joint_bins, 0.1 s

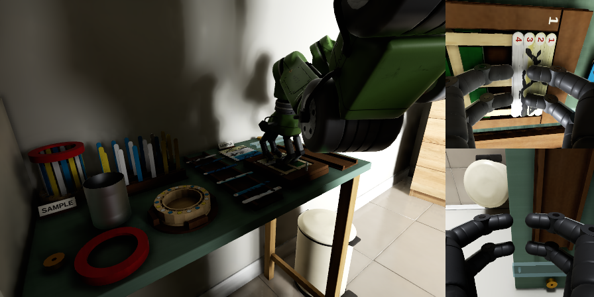R joints 7 -15 54 72 122 146 23, 465 -248 71, 0 0 -100, -2 100 0, 12, tips 18 -14 131, 18 14 130, -18 14 131, -18 -14 130. L joints -35 -11 39 78 40 -126 -99, 424 -23 20, 12 0 -99, 99 4 12, 13, tips 18 14 130, 18 -14 130, -18 -15 131, -18 14 130. Torso joints 708. Base. Camera -18 440 280, 81 -50 -33, -54 -84 -4

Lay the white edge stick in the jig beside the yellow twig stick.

128 128 128 128 128 128 128 24 128 128 128 128 128 128 128 128 128 128 128 128 129 128 132 127 133 122 131 25 128 128 128 128 128 128 128 128 128 128 128 128 128 128 128 128
